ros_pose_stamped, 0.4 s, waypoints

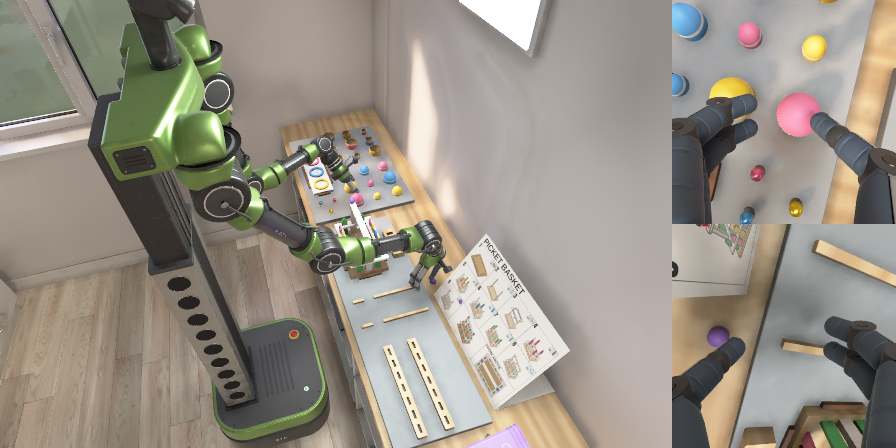R 629 -146 827, -23 -11 -97, -89 -39 25, 65, tips 0 -42 145, 12 41 147, -12 41 147. L 530 367 867, 45 18 -87, 16 -98 -12, 43, tips 0 31 145, 12 -30 146, -12 -29 146. Base. Camera 178 -983 2070, 13 69 -71, 96 -26 -7
right_pose: {position: {x: 0.6289, y: -0.1459, z: 0.8273}, orientation: {x: 0.830, y: -0.543, z: -0.066, w: 0.107}}
right_gripper: {position: 0.0653}
right_thumb: {thumb_x: 0.0000, thumb_y: -0.0415, thumb_z: 0.1454}
right_index: {index_x: 0.0115, index_y: 0.0410, index_z: 0.1466}
right_middle: {middle_x: -0.0115, middle_y: 0.0408, middle_z: 0.1468}
left_pose: {position: {x: 0.5301, y: 0.3667, z: 0.8673}, orientation: {x: -0.966, y: -0.062, z: -0.237, w: 0.080}}
left_gripper: {position: 0.0434}
left_thumb: {thumb_x: 0.0000, thumb_y: 0.0309, thumb_z: 0.1453}
left_index: {index_x: 0.0115, index_y: -0.0300, index_z: 0.1463}
left_middle: {middle_x: -0.0115, middle_y: -0.0293, middle_z: 0.1461}
base: {forward: 0.0000, left: 0.0000, turn_left: 0.000}

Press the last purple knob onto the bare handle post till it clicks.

right_pose: {position: {x: 0.6632, y: -0.1269, z: 0.8277}, orientation: {x: 0.818, y: -0.572, z: -0.028, w: 0.042}}
right_gripper: {position: 0.0410}
right_thumb: {thumb_x: 0.0000, thumb_y: -0.0275, thumb_z: 0.1449}
right_index: {index_x: 0.0115, index_y: 0.0281, index_z: 0.1460}
right_middle: {middle_x: -0.0115, middle_y: 0.0270, middle_z: 0.1463}
left_pose: {position: {x: 0.5301, y: 0.3666, z: 0.8673}, orientation: {x: -0.966, y: -0.062, z: -0.237, w: 0.080}}
left_gripper: {position: 0.0437}
left_thumb: {thumb_x: 0.0000, thumb_y: 0.0312, thumb_z: 0.1450}
left_index: {index_x: 0.0115, index_y: -0.0304, index_z: 0.1463}
left_middle: {middle_x: -0.0115, middle_y: -0.0294, middle_z: 0.1461}
base: {forward: 0.0001, left: 0.0001, turn_left: 0.000}
